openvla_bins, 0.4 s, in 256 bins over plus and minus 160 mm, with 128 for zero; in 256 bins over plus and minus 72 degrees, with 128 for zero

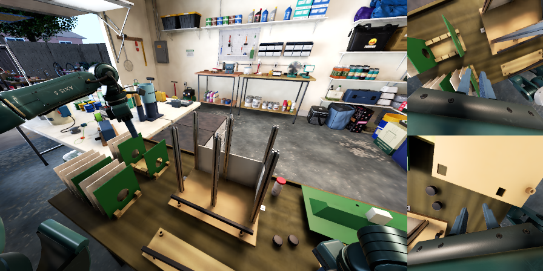R 279 356 306, 0 86 51, 14 51 -85, 34. L -266 -10 519, 16 83 53, 52 39 -76, 20. Base. Head 19 31. Camera 571, 0 -86 -51

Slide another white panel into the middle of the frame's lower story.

128 128 128 128 128 128 79 93 166 128 135 108 111 47 128 128 128 128 128
